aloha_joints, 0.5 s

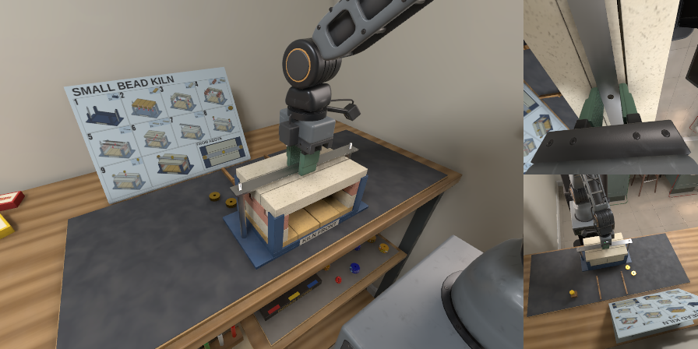R joints -12 8 121 0 50 103, 416 78 153, 0 0 -100, -100 1 0, 28. Torso joints 518. Base. Camera 109 361 410, 70 -43 -57, -53 -85 -1
[-0.215, 0.144, 2.116, 0.003, 0.878, 1.791, 0.30, 0.518, 0.000, 0.000, 0.000]

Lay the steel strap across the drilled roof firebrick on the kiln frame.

[-0.215, 0.146, 2.117, 0.003, 0.874, 1.792, 0.42, 0.519, 0.000, 0.000, 0.000]
